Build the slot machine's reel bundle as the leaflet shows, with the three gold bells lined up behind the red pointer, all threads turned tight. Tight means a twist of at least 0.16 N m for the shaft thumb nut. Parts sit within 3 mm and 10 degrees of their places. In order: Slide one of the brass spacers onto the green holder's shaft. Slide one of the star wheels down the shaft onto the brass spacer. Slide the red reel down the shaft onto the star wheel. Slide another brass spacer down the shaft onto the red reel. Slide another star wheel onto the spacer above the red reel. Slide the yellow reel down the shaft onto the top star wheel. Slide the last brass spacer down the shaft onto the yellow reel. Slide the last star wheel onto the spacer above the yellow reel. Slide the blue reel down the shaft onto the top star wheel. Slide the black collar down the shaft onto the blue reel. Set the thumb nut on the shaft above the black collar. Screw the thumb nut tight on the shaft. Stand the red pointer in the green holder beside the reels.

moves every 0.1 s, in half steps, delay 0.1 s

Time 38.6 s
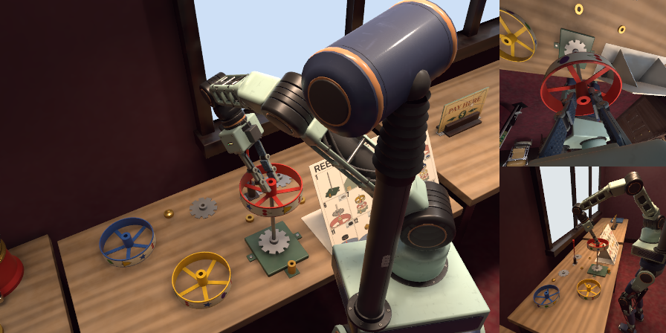C543 R496720472539588472558500582030e509623422

R500582500
R500586500
R500586500
R500586500
R500586500
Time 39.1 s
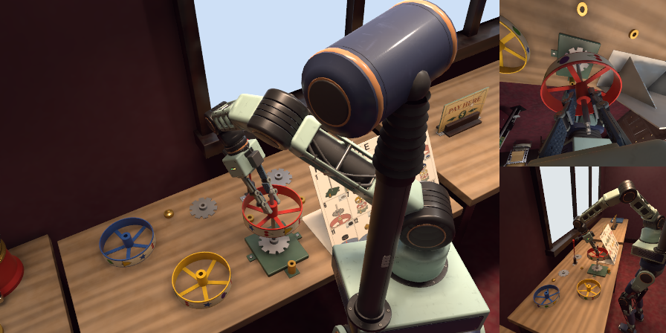C543 R496742472540587472558500582030e501633426

R500586500
R499574501
R500560500
R500542500
R500528500
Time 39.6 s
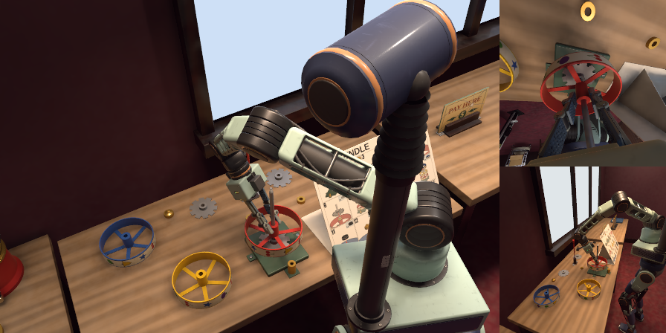C543 R495763472540587472558500582030e495646430

R500514500
hold
hold
R500500500499500501515
hold
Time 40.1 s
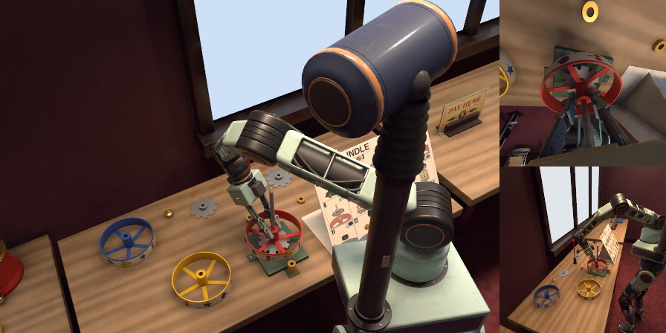C543 R496767472539588472558500582030e495648431

R500500500500500500500
hold
R494490503500500500514
R488472510
R482464516
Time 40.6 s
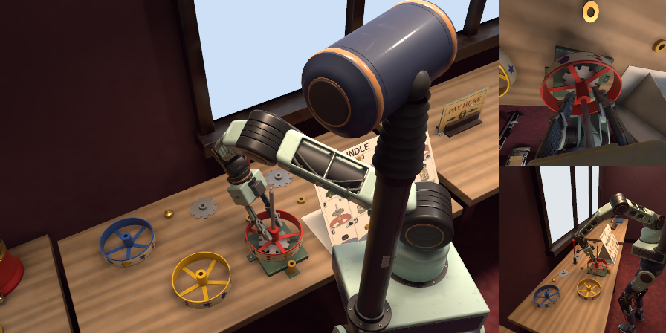C543 R495767472539588472558500582050e495647431

R478468520500498500500
R467476532500494500500
R452482551500490500500
R441492565500484500500
R438506574500480500500
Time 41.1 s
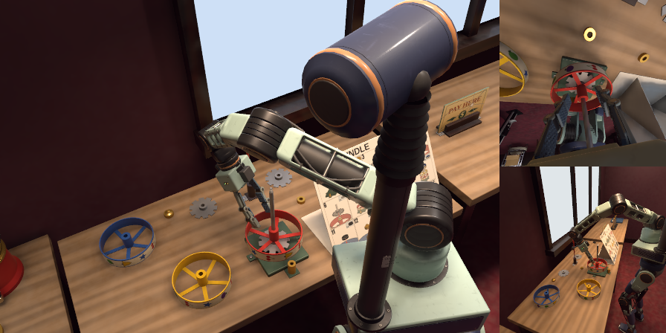C543 R487758481540588474554500584059e495649435

R445528572500478500500
R457554569501478501500
R470564555501484501500
R485556539501490501500
R495540523501494501500
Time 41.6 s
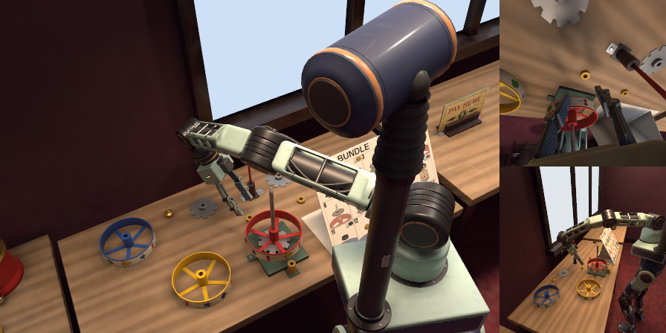C543 R473767499545587482538500593059e495674450

R497522511500496503500
R499510504
hold
hold
hold
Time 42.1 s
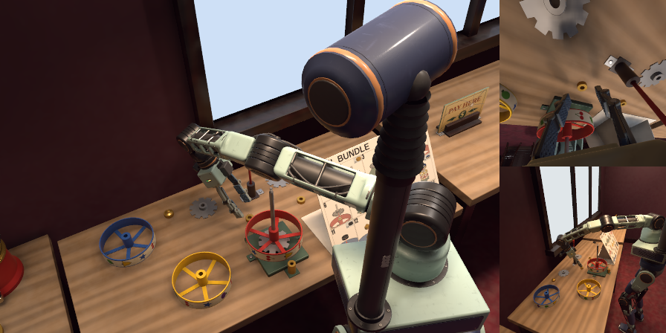C543 R473773502545588483534500594059e497681453

R504512498501500499500
R510526496
R515534493
R517534494500500500492
R515530495
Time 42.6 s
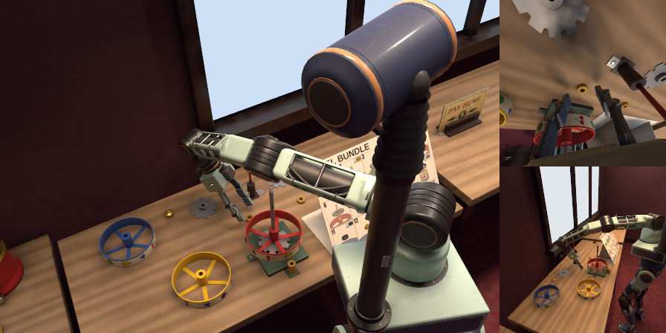C543 R475778501545588484535500594059e496681452

R511524494
R506514497
R501504499
hold
R500498500500500500460
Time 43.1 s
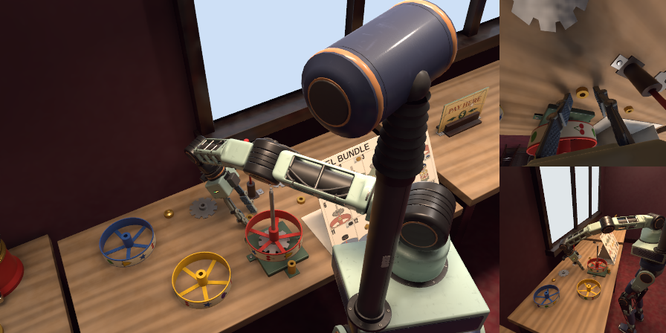C543 R477783500545588484535500594051e495682451

R500500500500500500460
R500500500500500500460
R500500500500500500460
R500500500500500500471
hold
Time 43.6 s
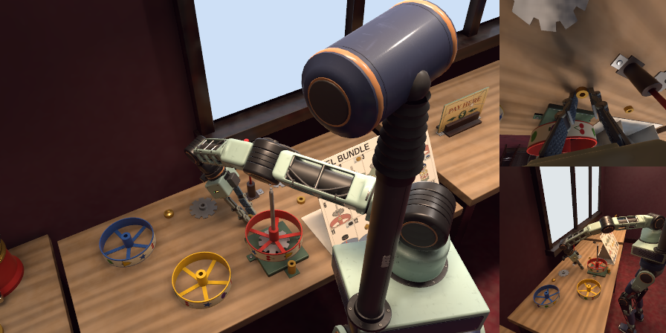C543 R477783500545588484534500594027e495682451

R500496500
R501478501
R501456501500498500500
R509428505501494501500
R516406509502492504500e496414469
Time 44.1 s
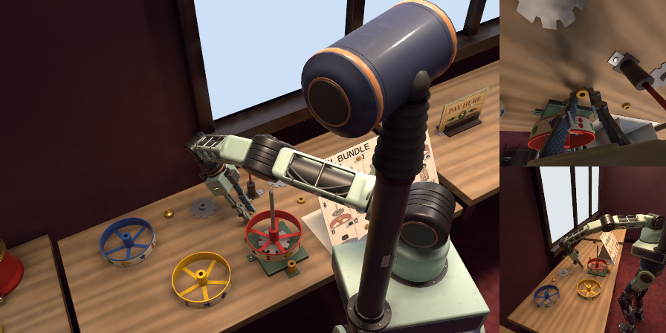C543 R477778501545588484534500594027e495678450

R522396512503490508500
R526394513505488515500
R527396512505488521500
R527398509506486525500
R524402506506486531500
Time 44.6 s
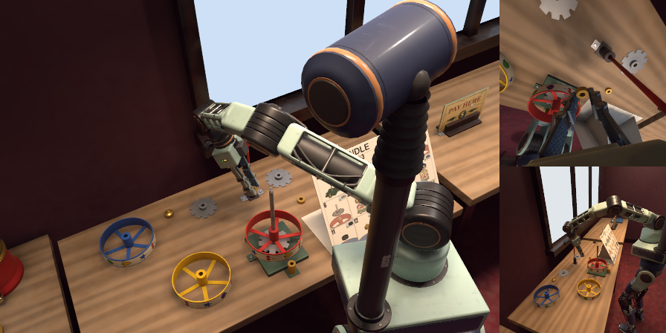C543 R483751504535593492524500597026e498647441

R524406504507486534500
R524408501505484532500
R524406498504484528500
R525398494502482518500
R528396488499480507500
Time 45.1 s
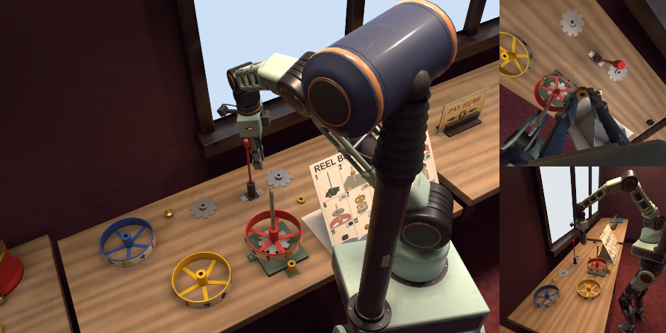C543 R490725504505600501510499599026e520616432

R525398480498480490500
R523402473499482475500
R519414463501484467500
R516426451502486463500
R511450433503486465500
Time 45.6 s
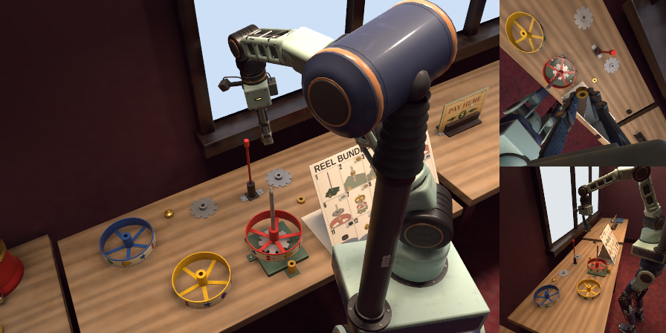C543 R497698498515599502492499600026e531606423

R502478419505488466500
R496522417503488470500
R491558422504488476500e466516457
R490582438504490482500e459522464
R489588454503490489500
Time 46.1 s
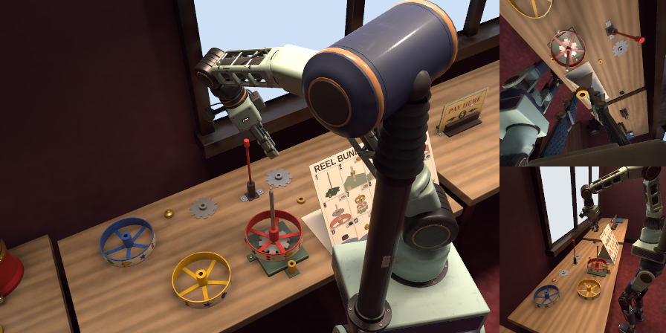C543 R497697478541590510479499598026e527606411

R494576472500492494500
R497552486499496499500
R498528496500498500500
R500512500
R499504499
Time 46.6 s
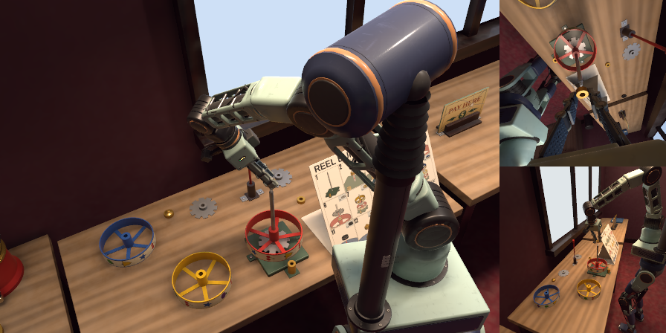C543 R496714471547587514473499596026e520611408

hold
hold
hold
R501508501499500501500
R503520503
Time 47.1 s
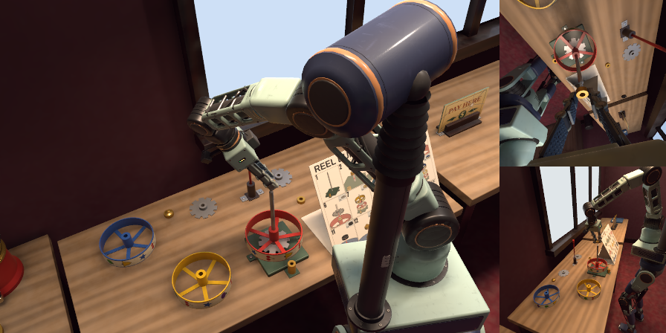C543 R496715470546587514473499596026e519611408

R501528501
R501530499
R501532499
R500534500
R500552500
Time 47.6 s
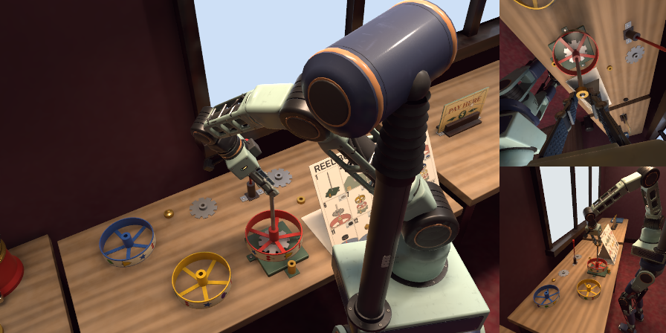C543 R496723471546588513473500596027e517614408

R500568500
R500578500
R500584500
R500586500500500503500
R500584500
